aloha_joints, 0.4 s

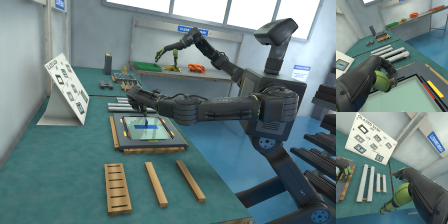R joints 110 67 -77 110 -104 82 -137, 497 -306 293, 17 0 -99, 99 0 17, 96, tips 15 -12 123, 21 106 124, 4 106 125, -13 107 122, -28 104 102. L joints 79 10 -86 54 128 -49 -38, 554 -105 47, -25 -37 -89, -40 88 -25, 18, tips 15 -31 124, 24 -65 125, 6 -65 126, -10 -40 66, -22 -39 60. Torso joints 325. Base. Camera 378 952 454, 5 -94 -34, -98 -10 14
[1.371, 0.172, -1.508, 0.939, 2.241, -0.860, -0.660, 0.19, 0.015, -0.031, 0.124, 0.024, -0.065, 0.125, 0.006, -0.065, 0.126, -0.010, -0.040, 0.066, -0.022, -0.039, 0.060, 1.914, 1.164, -1.341, 1.920, -1.812, 1.438, -2.395, 1.00, 0.015, -0.012, 0.123, 0.021, 0.106, 0.124, 0.004, 0.106, 0.125, -0.013, 0.107, 0.122, -0.028, 0.104, 0.102, 0.325, 0.000, 0.000, 0.000]

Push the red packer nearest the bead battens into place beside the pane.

[1.426, 0.186, -1.540, 0.977, 2.244, -0.847, -0.609, 0.53, 0.014, -0.008, 0.124, 0.023, -0.074, 0.125, 0.006, -0.074, 0.126, -0.010, -0.040, 0.066, -0.021, -0.040, 0.059, 1.912, 1.167, -1.342, 1.923, -1.813, 1.435, -2.394, 1.00, 0.015, -0.012, 0.123, 0.021, 0.106, 0.124, 0.004, 0.106, 0.125, -0.013, 0.107, 0.122, -0.028, 0.104, 0.102, 0.326, 0.000, 0.000, 0.000]
